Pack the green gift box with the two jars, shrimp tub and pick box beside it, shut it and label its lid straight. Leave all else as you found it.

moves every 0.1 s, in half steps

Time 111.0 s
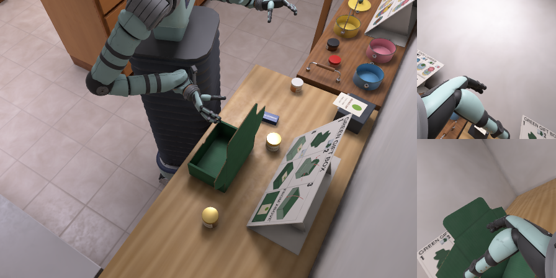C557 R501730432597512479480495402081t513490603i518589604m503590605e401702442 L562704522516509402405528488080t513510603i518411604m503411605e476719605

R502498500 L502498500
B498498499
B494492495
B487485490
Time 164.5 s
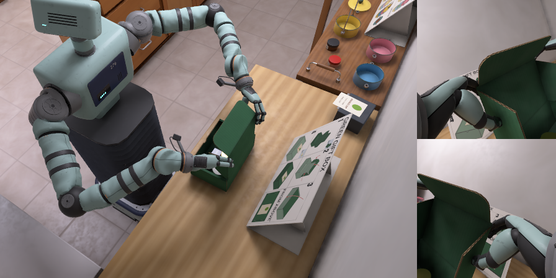C557 R501735381555577533583455467048t511510604i517569606m504570605e390727346 L527735423495577436434545560048t511491605i517430605m504429605e496710536

R489500523496496498500t502496500i501503500m500503500 L483498521498496498500t502503500i500496500m500497500
R480504529496496494500t502492500i501508500m500507500 L476502527496496494500t502508500i500492500m500493500
R472508526496498492500t502491500i500509500m500508500 L470508524496498494500t502509500i500492500m500492500
R471514522494500492500t503492500i500507500m500506500 L469514520494498494500t502509500
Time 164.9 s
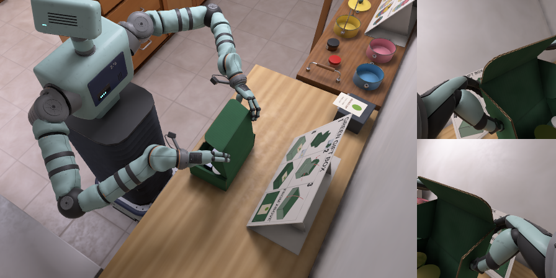C557 R497736386558575533581450470062t510502604i518577605m503577605e387730347 L522737428499576434434549557063t511498605i517422606m504423605e493715542

R471518518494502492500t503494500i500504500 L469518518494500492500
R473522516494502492500t504495500i500502500 L471520516495500490500t503504499
R477524515494500492500 L475520513495500490500
R483518511496500494500 L483514509496500494500
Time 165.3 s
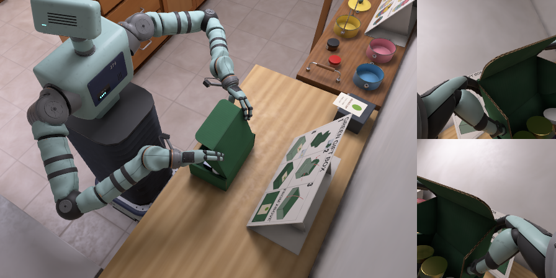C557 R492741389562572530578444472070t512497604i518581605m503579605e383738348 L517741431504573432438556555068t512502604i518421606m504421605e489724547

Rt502501500m500499500 L492506504498500498500
Rt501508501i500496501m500498500 L496500502
Rt501513501i500493501m500496500 Lt502500501
Rt501515501i500491501m500496500 Lt502499501
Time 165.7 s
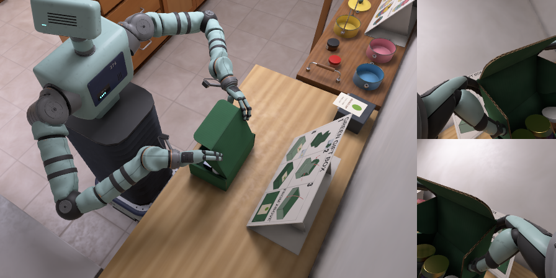C557 R491741389563572530578444472061t512503605i517577606m503576605e382740349 L516742431505572431438556555069t513503604i518421606m504421605e488726547

Rt501510501i500494501
Rt501505500i500496500m500497500 Lt502498500
Rt501501500i500498500 L498498498
Rt501499499i500500499m500499500 Lt501498500
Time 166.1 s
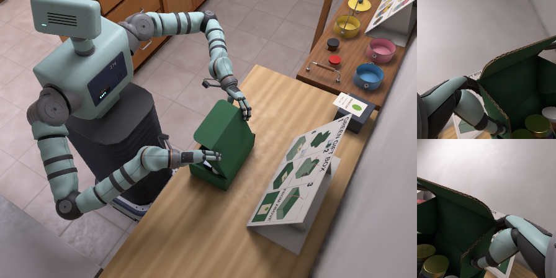C557 R491741389563572530578444472053t512508605i517573606m504573605e382740349 L516742431504572431438556555068t513502604i517421606m504421605e489726547

Rt501498500
Rt501498500i500502500m500501500 Lt501497501
Rt501497500
R496502502498502498500 L496498502498500498500t500497501
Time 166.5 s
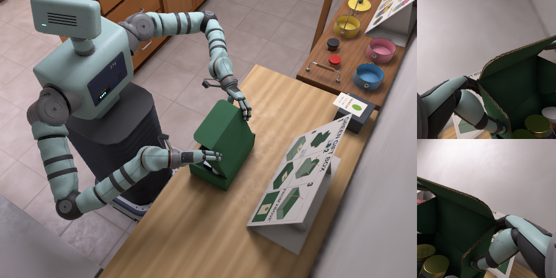C557 R491741389563572530578444472057t512506605i517576606m504574605e382740349 L516742431505572431438556555067t514501605i517421606m504421605e489726547

R487514509494504494500m500501500 L490512505496502494500e492516506
R479528515492504492500t501498500i501500500 L483526511495504490500m500501500
R477534517493504490500e475548523 L481534513493502490500t500495500i500503500m500502500
R479538513491502487500e472550524 L481536511491500487500t500491500i500506500m500504500
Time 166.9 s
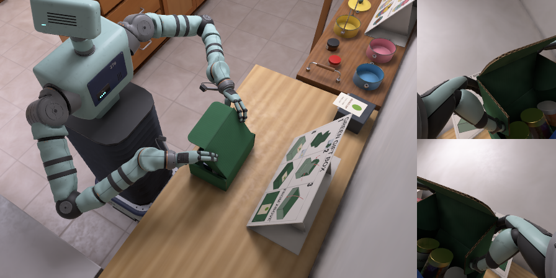C557 R488747391568569525573437474059t511504605i518577606m504575605e378747352 L513748433508569428444563553062t513497605i517422606m504422605e485733549

R485538511491500485500e472548528 L486536507493500488500t500489500i500508500m500504500
R490534507493502488500 L490532507493500490500t500505499i500498500m500498500
R492520504t501498500i499500500m500501500 L497522510t500509499i500496500
R496502500t501496500i500502500m500503500 L503512512t501511499
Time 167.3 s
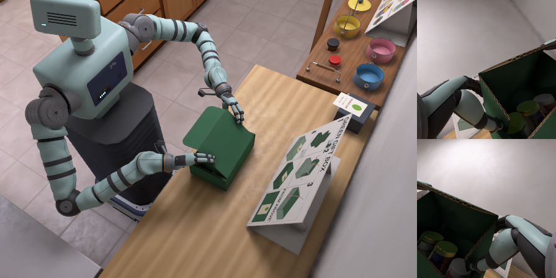C557 R486753392573565522569431476062t511503605i518578606m504577605e373756357 L512754435512565425448569551060t514495605i518421606m504422605e478744551

R493480488t501495500i500503500m500504500 L506506508t500509499
R487462475502502504500t502495500m500504500 L502504506t498511499
R488444473505504512500 L500502504t496513498i500502500
R489432479511506523500m500501500 Lt495514498
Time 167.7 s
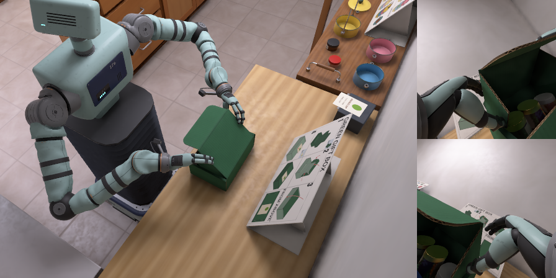C557 R484744387569569523572437472070t513498605i518580606m504581605e372748352 L513754435512565425448569551062t516495605i518419605m504420605e478744551

R492424492514508531500e535406454 Lt495515497i500503500
R496422504514508533500t500501500e548404463 Lt494516497i500503500
R504432528512508533500e567420484
R511448553512508533500 Lt493517496
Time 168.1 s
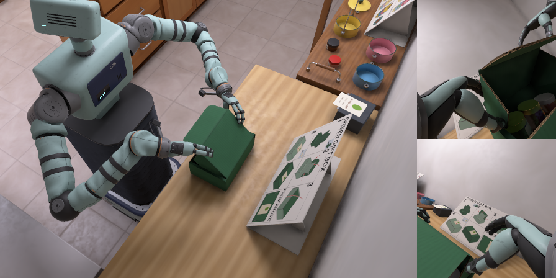C557 R484730390552581527583459462070t513498605i518580606m504581605e383730345 L513754435513565425448569550063t516496605i518420605m504421605e478744551

R518468567514508533500 Lt493518496i500503500
R521484575514508535500 Lt492518496i500503501
R523498576514508535500 Lt491519495i500503501
R526508572512508533500 Lt491520495
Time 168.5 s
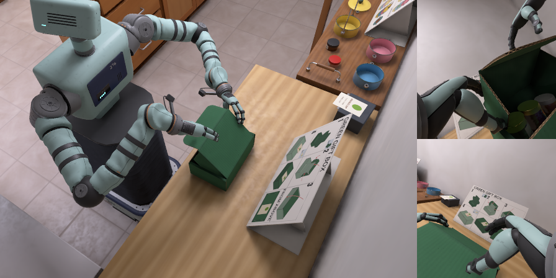C557 R488728406532589534587486453069t513498605i518580606m504581605e402720351 L513754435512565425447569550063t515496605i518421605m504421605e478744551

R526514568512508531500 Lt491521494
R526518562512508529500 Lt491519494i500503500
R521518545511506523500 L500506506502500498500t490522493
R516512531507504514500 Lt490519494
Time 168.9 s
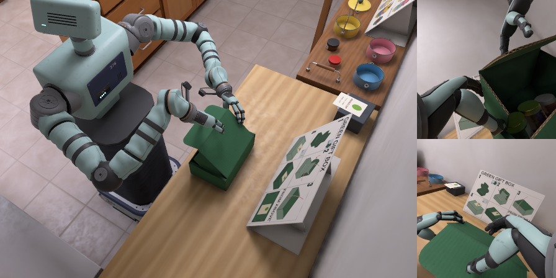C557 R493733418516590540585508448069t513498605i518580606m504581605e416715360 L513754435513565425448569550064t516498604i518421605m504421605e478744551

R507504516504502508500 Lt489518494
Lt490516495
R500498500 L500506504t490514495i500503501
Lt489514495
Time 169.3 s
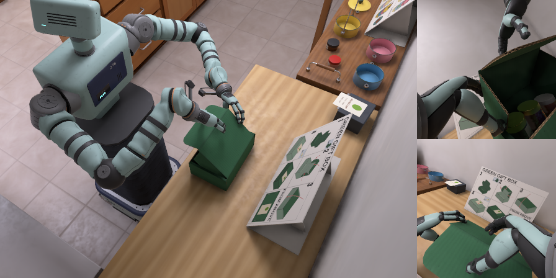C557 R494733419514590541585510448069t513498605i518580606m504581605e418714362 L513754435513565425448569550064t515498603i518420605m504421605e478744551

R500500502498500498500 Lt488514496
R496510502496498492500 Lt488514496
R496520500493498486500 Lt489513496i500504500
R498524498487498481500
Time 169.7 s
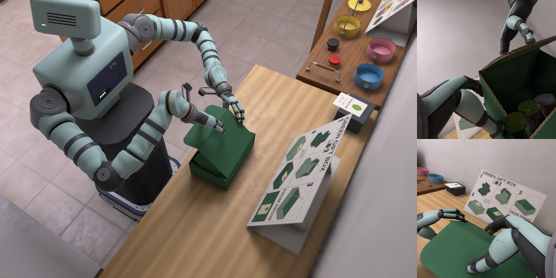C557 R494737418521591537586501448069t513498605i518580606m504581605e416717362 L513754435513565425448569550065t513498603i517420605m504421605e478744551

R498524498485498477500 Lt490514496
R500524500486498473500t499500500 Lt490513496
R504526498486500473500 Lt490514496i501505500
R508526496487500479500 Lt490513496
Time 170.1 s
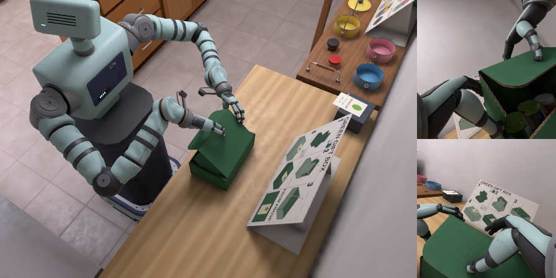C557 R495742417537589527584480450070t514498605i518580606m504581605e413725361 L513754435513565425448569551065t513498602i518421605m504421605e478744551

R512528495491500487500t498500500 Lt490513497i501503501m500498500
R516530493498500496500 Li500502501
R517530491
R508530494t498502500 Lt491514496i500502501
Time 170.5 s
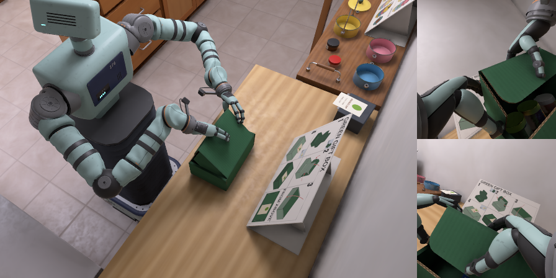C557 R498748416540588526584476451073t514496604i518580606m504582605e412730361 L513754435513565425448569550066t513498603i518420605m504419605e478744551

R498532502496500494500 Lt491514496
R492534506491500487500
R487534509491500485500t499507501i499493501m499493501
R492524508491502485500t500510501i499494501m499494501 Li500499499
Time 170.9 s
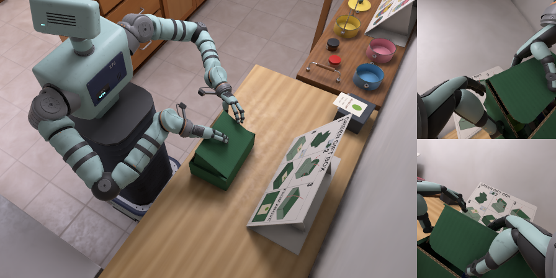C557 R496753417548585521581466453075t512496604i518582605m504585604e409736362 L512754435513565425448569551065t512498603i518422606m504419605e478744551

R494516506495502490500t501507502i500497501m499496501 L504504502t492514497i500498499
R494508506500500500500t500501500i500500501m500499500 L504494504i500497499
R494504504507500512500t500497500i500501500m500501500e504490498 L504482506
R494502506513500523500t500497499i500501500 L507476514t494512497
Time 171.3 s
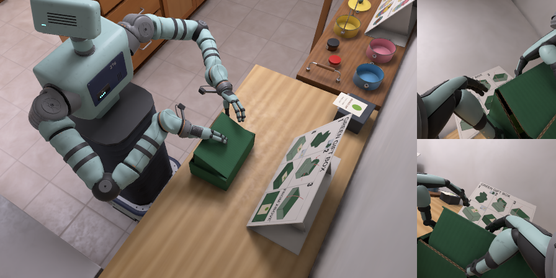C557 R495755418547586521581467452078t512495604i518584605m505588604e408738362 L513752436513565425448568551077t506509601i518419605m504419605e479742552

R492500506516500527500 L511474525t501502500
R490502505518500529500i500499500 L510478527t506494503
R490502505518500531500 L507482520t507492504
R490504505518500533500m500495501 L503490510
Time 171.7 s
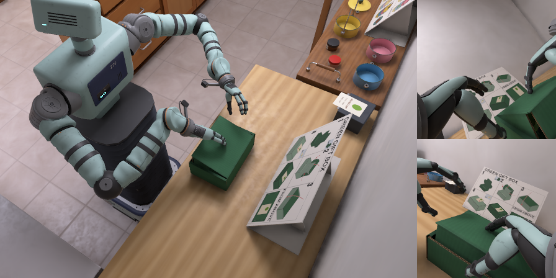C557 R493756419528590532586491449080t512494604i518583605m505591604e410734362 L516748441513565425448569551073t511505603i518419605m504419605e479736556

R492502504518498531500m499492501e514476499
R492504502516500529500e512478499 Lt501498501
R494502502515500525500m499492501e512484503 L496496500
R496502502513500521500m499493501
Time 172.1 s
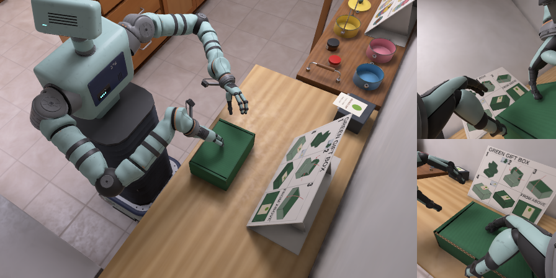C557 R491757420510590543585515450077t512494604i518583605m505585604e413730362 L516748441513565425448569551071t512502605i518419605m504419605e479736557

R496500502509500515500m499495501
hold
R496502500502500502500m498497501
Rm498498501
hold
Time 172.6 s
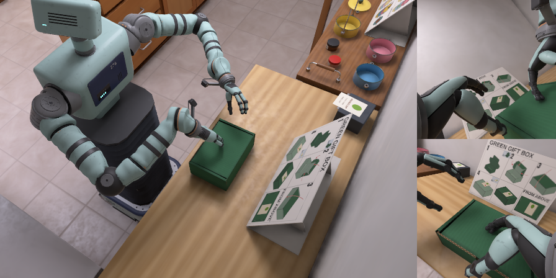C557 R491757420506589545585520450077t513494604i518583605m505584604e413729363 L516748442513565425448569551070t512502605i518419605m504419605e479736557

R496500500 L500498502t500498500i500504500m500503500
R496484500m498499501 L513500515500494494500t500493500i500509500m500509500
R496466496500498500500t500506501i499497500m498494501 L530502530501488488500t500489500i500513500m500512500
R495458478498494494500t500508501i499495500m499494500 L552512535501482484500t500490500i500513500m500512500
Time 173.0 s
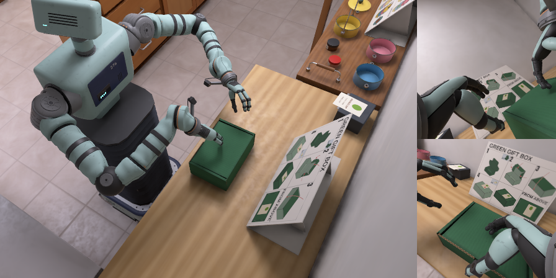C557 R491753419506589545585519451072t513497604i518581605m503581605e414726362 L522749446521564426449571548053t512495605i518429605m504428605e477738559

R495462458499488488500i500495500m500495500 L568524536501478480500t500490500i500513500m500512500
R494470440497482484500t500505500i500495500m500495500 L576530533501476478500t500491500i500512500m500512500
R494476428497480480500t500504500i500495500m500495500 L580534529501476478500t500491500i500510500m500512500
R493476423497478478500t500504500i500495500m500495500 L583536527501474478500t500490500i500505500m500505500
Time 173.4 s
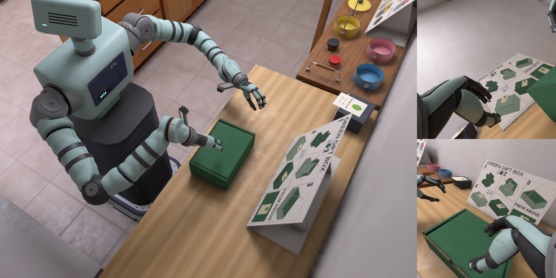C557 R490747406511589545593507463059t513504605i518575605m503575605e405726355 L540756453543560432453579540028t512484605i518443605m504442605e471749555

R493476423495478478500t500505500i500495500m500495500 L581536525501474476500t500493500i500501500m500502500
R493478423495478478500i500495500m500495500 L579534521501474478500t501496499i500504500m500502500
R493478423495478478500t500504500i500495500m500495500 L575530517501476480500t500498500i500501500
R494478428495480478500t500504500i500495500m500495500 L560522510501482484500t500497500i500501500m500501500
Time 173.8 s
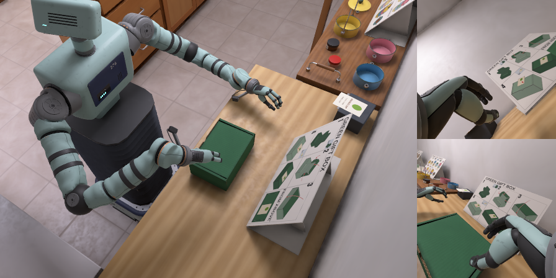C557 R489742389519588544597489479048t513508605i518569605m503569605e393728348 L558763458562552442460585533021t513478605i518446605m504445605e467762542

R494480432497480480500t500504500i500495500m500495500 L540514502501486488500t501492498i500503499m500502499
R495484448497484484500t500504500i500495500m500495500 L520504499t500498500i500501500m500501500
R494488466497490490500t500504500i500495500m500495500 Li500499500
R495492484498494494500t500504500i500495500m500495500
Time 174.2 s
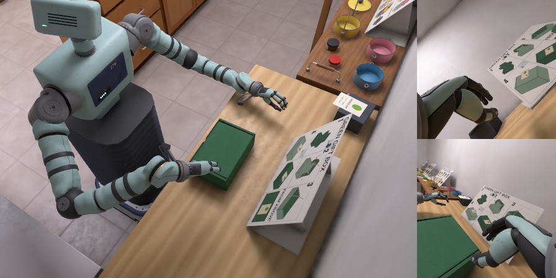C557 R489739378523586545597479490038t513513605i518563605m503563605e387729346 L562765458567550445461587532017t513476604i518446605m504446605e466766534

R498496496t500504500i500495500m500495500 Lm500499500
R500498502500500500500t500504500i500495500m500495500
Rt500505500i500495500m500495500
Rt500505500i500495500m500495500
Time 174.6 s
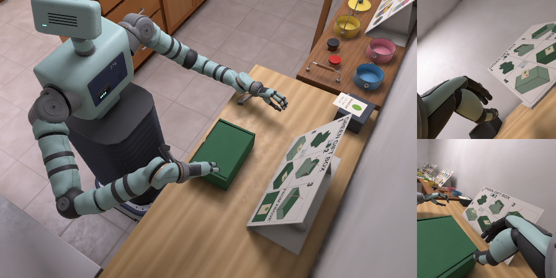C557 R489739378523586545597479490027t513517605i518557605m503557605e387729346 L562765458567550445461587532019t513476605i518445605m504445605e466766534

Rt500505500i500495500m500495500
Rt500505500i500495500m500495500
Rt500505500i500495500m500495500 B502503500
Rt500505500i500495500m500495500 B507511500
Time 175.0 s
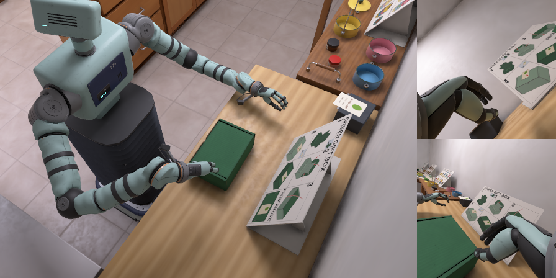C557 R489739378524586545597478490015t513523605i518551606m503551605e388729346 L562764458567550445462587532019t513476605i518445605m504445605e467766534

Rt500505500i500494500m500495500 L502500502 B515523500
R508498506t500505500i500494500m500495500 B522534501
Rt500505500i500494500m500495500 B527543501
Rt500506500i500495500m500495500 B530548501
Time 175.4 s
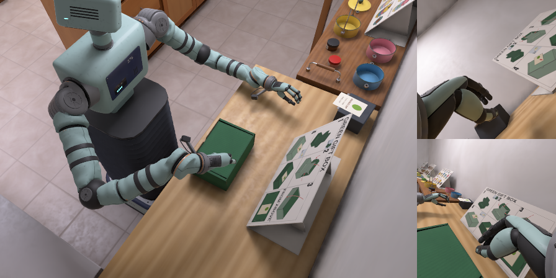C557 R507739387523586545597479491004t513529605i518545606m503545606e403729354 L580765467567550445461587532019t513476605i518445605m504445605e481766541

Rt500506500m500496500 B532550501
Rt500506500 B531548501
Rt500506500 B528544501
Rt500505498i500496499m500498499 B523537501
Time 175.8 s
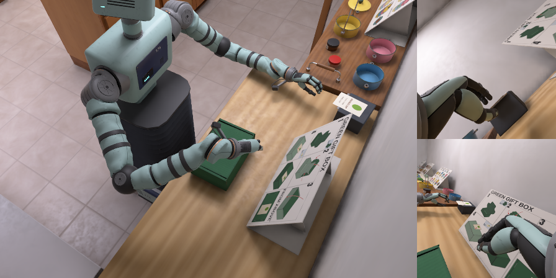C557 R530739399523586545597479491000t513534605i518543606m503542606e425729364 L602765479567550445461587531019t513476605i518445605m504445605e503766553

Rt500506498 B517527501
Rt500502498i500498499m500499499 B510515500
Rt501504499i499497499
Rt501505499m500499500
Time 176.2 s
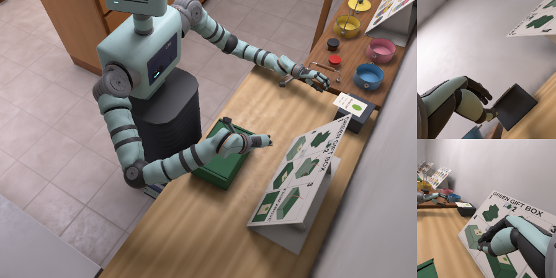C557 R535739401523586545597479491000t512534604i518542606m503541605e433729368 L608765482567550445461587531019t513476605i518445605m504445605e511766557

hold
hold
Rt500503499i500497499
Rt500502499
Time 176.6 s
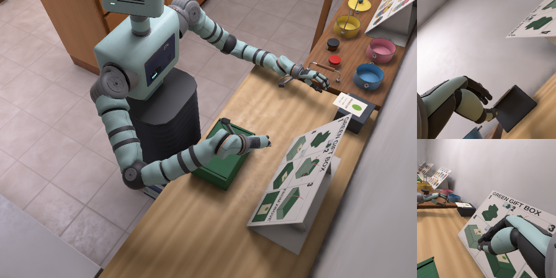C557 R535739401523586545597479491000t512535605i517542606m503541605e433729368 L608765481567550445461587531019t513476605i518445605m504445605e511766557

Ri500498499m500500499
Rt501503499i500498499
Rt501504499i500498499
Ri500498499
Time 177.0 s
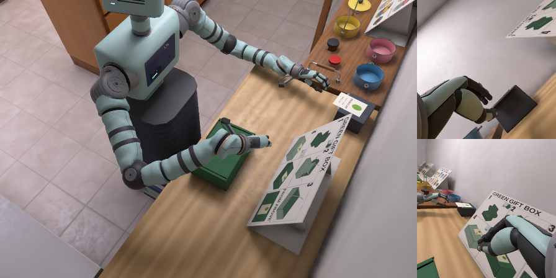C557 R535739401523586545597479491000t512533605i518540605m503541604e433729368 L608765481567550445461587531019t513476605i518445605m504445605e511766557

Rt501505498m500499500
hold
Rt501504498i500499500
Rt501505499
L500496498
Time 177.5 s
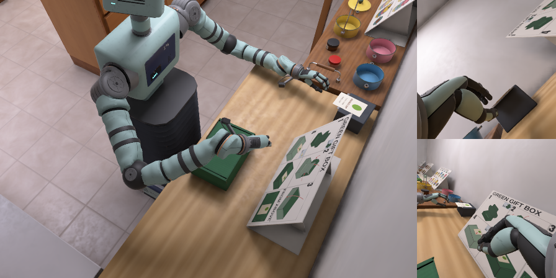C557 R535739401523586545597479491000t512534605i518541605m503541605e433729368 L608765481567550445461587531019t513476605i518445605m504445605e511766557

Rt501505499 L511496485
Rt501504498i500499499 L522494471
Rt501503499 L528494464
L530494462
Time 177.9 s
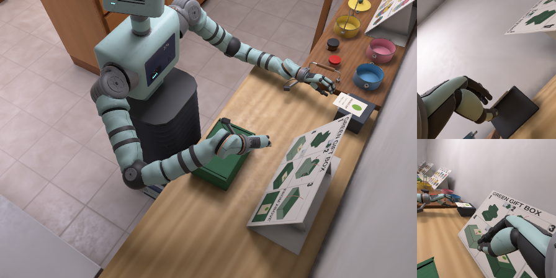C557 R535739401523586545597479491000t512534604i518540605m503541605e433729368 L613765475567550445461587531019t513476605i518445605m504445605e515764550

Rt501504499 L530496466
L528496472t500496500i500503500m500503500
Rt501504499 L525494477t500494500i500504500m500505500
L521494483t500494500i500505500
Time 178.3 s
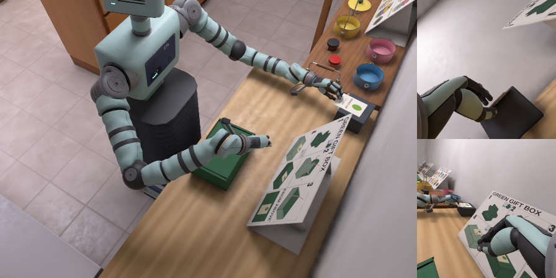C557 R535739401523586545597479491000t512533605i518540605m503541605e433729368 L620765468567550445461587531012t513472605i518448605m504448605e520761541

Ri500501500 L511496491t500494500i500505500m500505500
L502496498500500500500t500495500i500505500m500505500
L498494502t500495500i500505500m500505500
Rt500504498 Lt500495500i500505500m500505500
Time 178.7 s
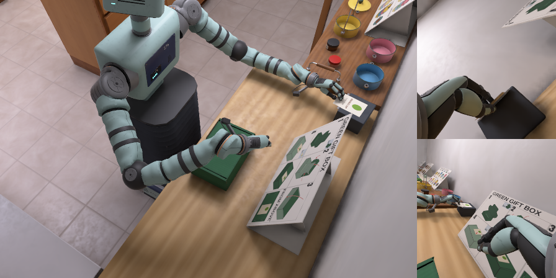C557 R535739401523586545597479491000t512533605i518540605m503541605e433729368 L621764468567550445461587531001t513467605i518453606m504453606e522760539

L498494502i500505500m500505500
Lt500494498i500503499m500502499
Lt501486494i499508496m500504497
Lt502480491i499512494m500506496
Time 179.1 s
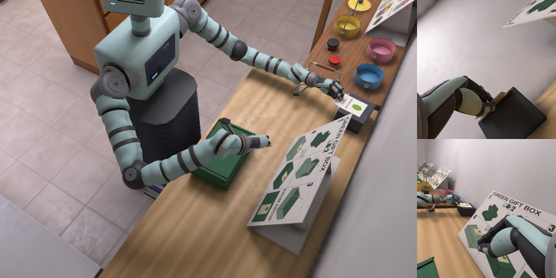C557 R535739401523586545597479491000t511533604i518540605m503541605e433729368 L621764468567550445461587531000t513464604i518454606m503453606e522760539

L498494502t502481491i499513494m500507496
L496478504498500498500
L496462504496500496500t502483492i498513494
L494448502496500496500
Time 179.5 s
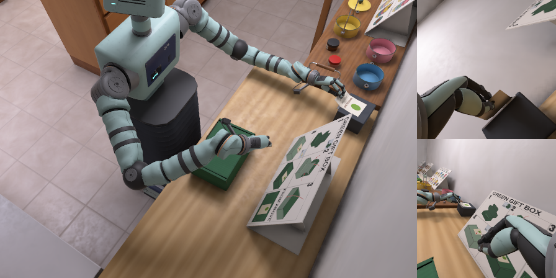C557 R535739401523586545597479491000t511533604i518540605m503541605e433729368 L621760468568548445463588530000t513462603i520455605m503454605e522760540

L496442500496500494500m501507496
L502436498496502494500
L506436494496502496500
L506448494496500496500
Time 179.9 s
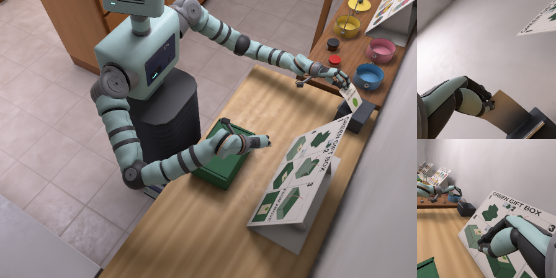C557 R535739401523586545597479491000t511533604i518540605m503541605e433729368 L622746467569544443466590528000t513463604i520455605m503454605e526756543

L502462496
L498478500498500498500
L498490502
hold
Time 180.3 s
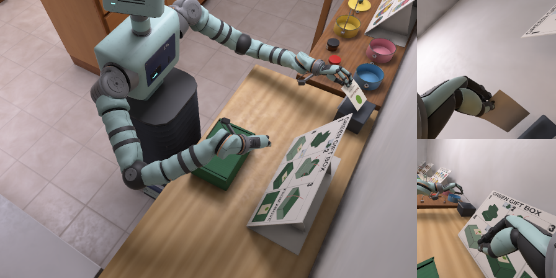C557 R535739401523586545597479491000t511533604i518540605m503541605e433729368 L622743467570542442467591527000t513463604i520455605m503454605e527754542

L498496502
B499499500
B494493500
B485483500
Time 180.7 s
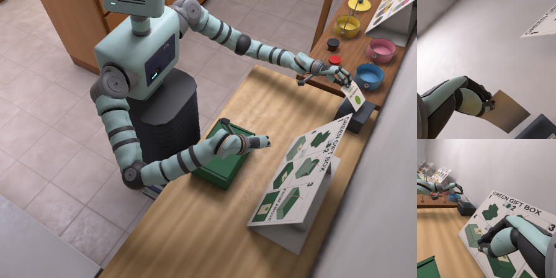C557 R534740401523587545597479491000t511533604i518540605m503541605e432729368 L621744466570542442467591527000t513463604i520455605m503454605e525754542

B475473500
B467465500
Lt503485493i497513494 B462459500
B461457500
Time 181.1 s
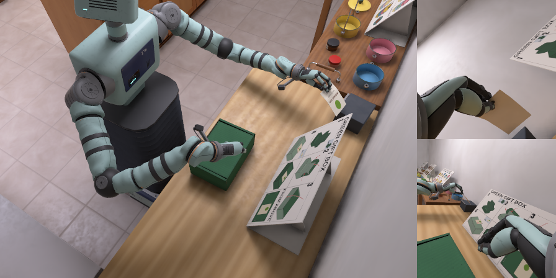C557 R510739394523586545597479491000t511533604i518540605m503541605e412729362 L598742460570542442468591527000t513463604i520456605m503454605e506754537

B464460500
B469467499
B476475499
B486485500
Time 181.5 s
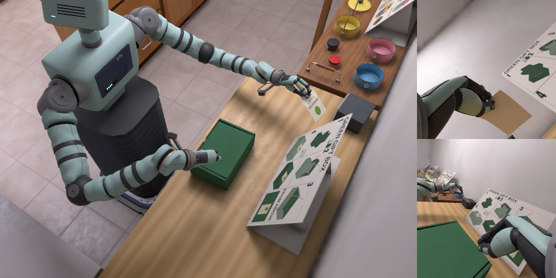C557 R493739388523586545597478491000t511533604i518541605m503541605e393729357 L580742454570542442468591527000t513463604i520456605m503454605e487754530

hold
hold
hold
hold
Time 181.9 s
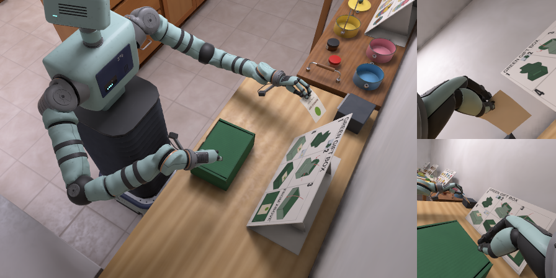C557 R494740389523586545597479491000t511533604i518541605m503541605e392729356 L582743454570542442467591527000t513463604i520456605m503454605e485754530

hold
hold
hold
hold
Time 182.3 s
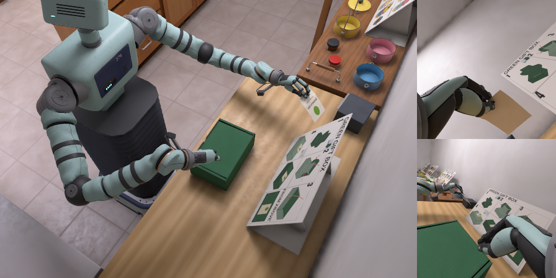C557 R493739389523586545597479491000t511534604i518541605m503541605e391729356 L580742454570542442468591527000t513463604i520456605m503454605e485754530

hold
hold
L475492490i497514493m501508496
L451488477500498500500
